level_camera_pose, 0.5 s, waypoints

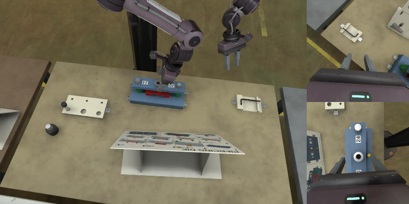R 26 769 512, -35 94 3, 7 0 100, 80. L 354 749 582, 22 86 -46, -90 0 -43, 40. Base. Camera 902, 0 89 47, 100 1 0
R507692378465594503507500600080 L588687396522586454410500457040 B500500500

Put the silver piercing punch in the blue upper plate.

R485686374463593491476500597051
